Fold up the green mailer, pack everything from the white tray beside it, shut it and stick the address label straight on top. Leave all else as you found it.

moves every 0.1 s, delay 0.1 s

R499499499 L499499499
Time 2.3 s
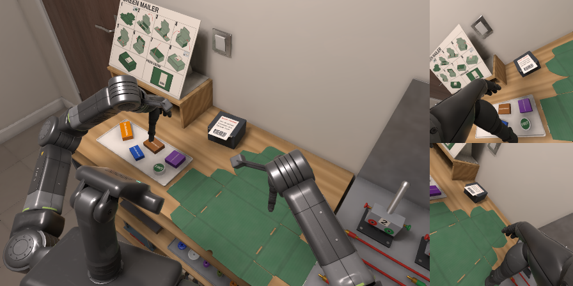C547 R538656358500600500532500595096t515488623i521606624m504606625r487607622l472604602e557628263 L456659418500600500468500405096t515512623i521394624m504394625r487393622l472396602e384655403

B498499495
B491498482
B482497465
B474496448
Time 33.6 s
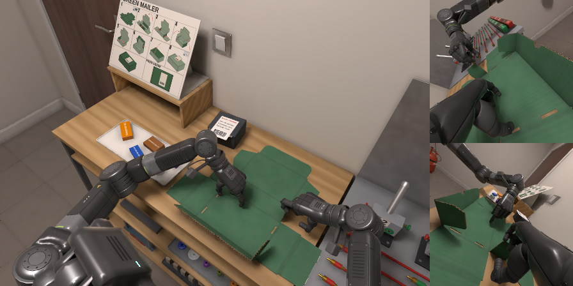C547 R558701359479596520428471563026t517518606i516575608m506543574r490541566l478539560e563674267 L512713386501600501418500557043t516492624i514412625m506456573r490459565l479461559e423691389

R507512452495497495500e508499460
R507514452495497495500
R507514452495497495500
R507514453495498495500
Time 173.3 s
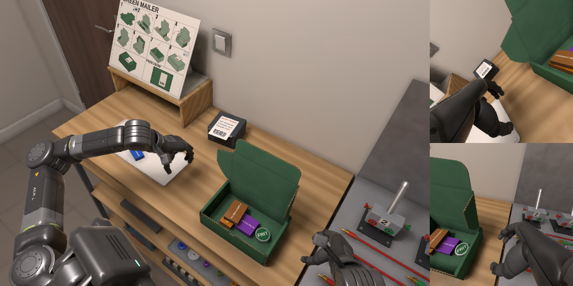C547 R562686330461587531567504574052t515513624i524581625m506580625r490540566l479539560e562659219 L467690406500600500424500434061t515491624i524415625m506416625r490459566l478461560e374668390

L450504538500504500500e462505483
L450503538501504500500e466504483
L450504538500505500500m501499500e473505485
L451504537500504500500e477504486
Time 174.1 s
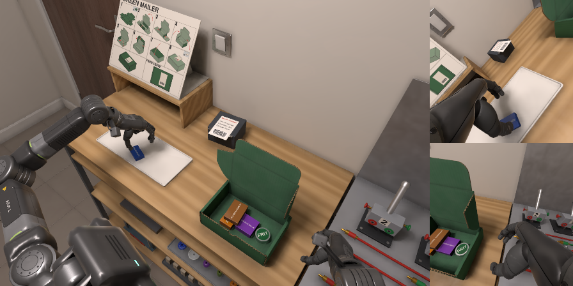C547 R562686330461587531567504574052t515513624i524581625m506580625r490540566l479539560e562659219 L430694434500600500417500444061t515491624i524415625m507415625r490459566l478461560e350672379

L490526507500501501500
L497516501
hold
hold
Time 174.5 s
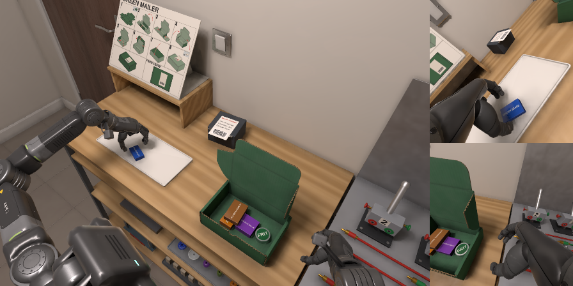C547 R562686331461587531567504574052t515513624i524581625m506580625r490540566l479539560e562659219 L424703439500600500417500445061t515491624i524415625m507415625r490459566l478461560e347674376

hold
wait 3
L501499498
hold
hold
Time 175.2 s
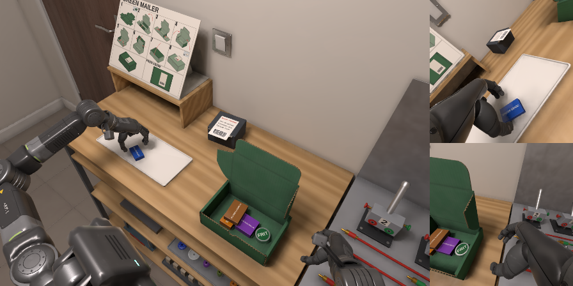C547 R562686330461587531567504574052t515513624i524581625m506580625r490540566l479539560e562659219 L424703438500600500417500445061t515491624i524415625m507415625r490459566l478461560e347674376

hold
L501507497500501500500t500497500i500503500m500503500
L502515495t500491500i500508500m500508500
L501520495t501497500i500501500m500501500
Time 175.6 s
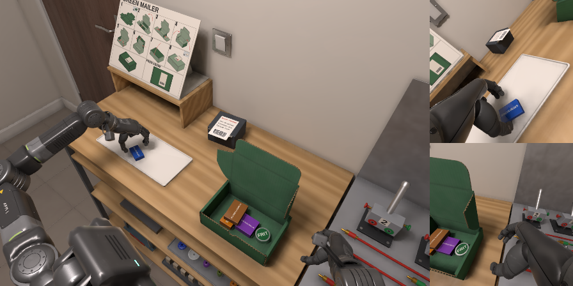C547 R562686330461587531567504574052t515513624i524581625m506580625r490540566l479539560e562659219 L425705438500600500416500445058t515490624i524417625m507416625r490459566l478461560e347674376

L500517497t501487499i500506500m499506499r500500498l501500498
L499510498t500498500m500504500r500501500l501500500
L500504499t500497500i500505500
Li500501500m500501501r500500501l500500501
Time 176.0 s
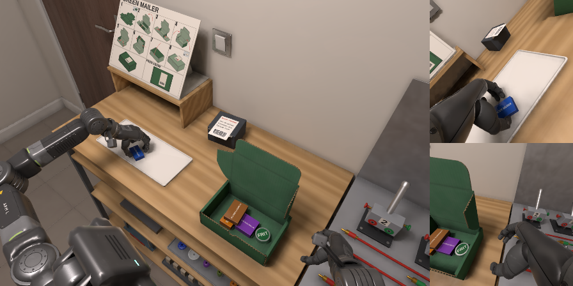C547 R562686330461587531567504574052t515513624i524581625m506580625r490540566l479539560e562659219 L425711437500600500416500446043t515481624i524424626m506423625r490460566l479461559e346675375

Lt501488498i500506499m500505499r500499499l500500499
Lt500499500i500502500m500502500r500499500l500500501
Lt500497500i500505500m500505500l500500501
Lt499504501i500499501m500504501r500500501l500500501
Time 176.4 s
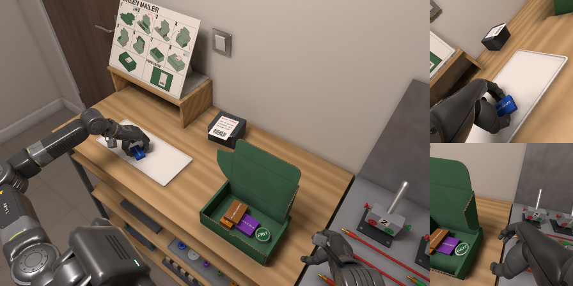C547 R562686330461587531567504574052t515513624i524581625m506580625r490540566l479539560e562659219 L425711437500600500416500446036t515477624i524427625m506426625r490459566l479461559e346675375

Li500499500m500505500
Lm500502500
Lt501491499i500506499m500503499r500500499l500500499
Lt501482496i499511498m500507497r500500497l501500497
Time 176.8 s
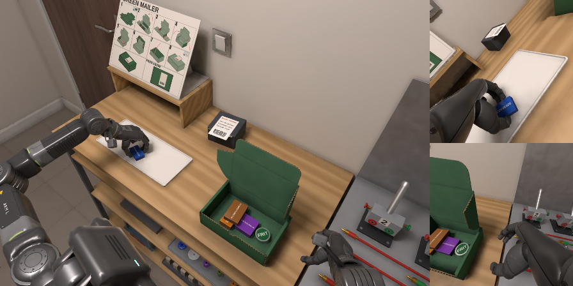C547 R562686330461587531567504574052t515513624i524581625m506580625r490540566l479539560e562659219 L425711437500600500416500446037t515480625i524426625m506430626r490459566l479461560e346675375

Lt502476494i499513497m499510496
Lt501479494m499511496r500500497l501500497
L500491498t502478494i499512497m499512496r500500497l501500497
L501477498r500500497
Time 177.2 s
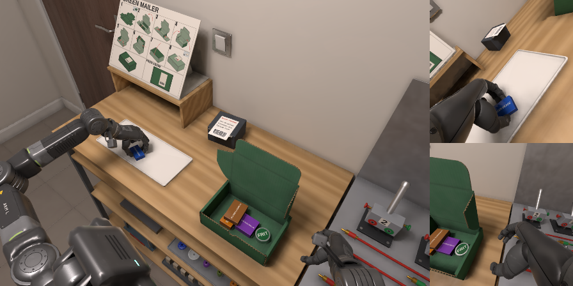C547 R562686330461587531567504574052t515513624i524581625m506580625r490540566l479539560e562659219 L425711437500600500416500446031t515476624i524430625m506431625r490459563l479461557e346675375

L508465493r500500497l500500498
L519463485500498500500r500500497l500500498
L532468475500497500500
L541475468500496500500r500499497l500499498e518493513
